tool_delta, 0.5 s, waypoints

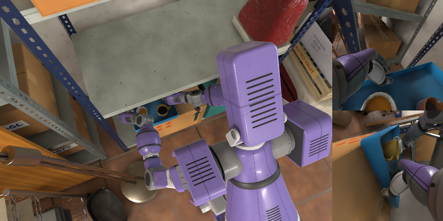R 4 1242 578, -26 70 66, -93 0 -36, 27, tips 15 26 124, 21 68 125, 4 67 125, -13 69 122. L -241 1234 487, -8 73 68, 96 -12 25, 23, tips 15 -28 125, 21 -66 125, 4 -66 125, -12 -66 122. Camera 1702, -1 93 36, 100 1 0

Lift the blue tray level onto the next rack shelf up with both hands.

R502499504500500500479t501517497i500488498m501492499r500489500 L497500506500500500481t500493500i500508500m500508500r500508500
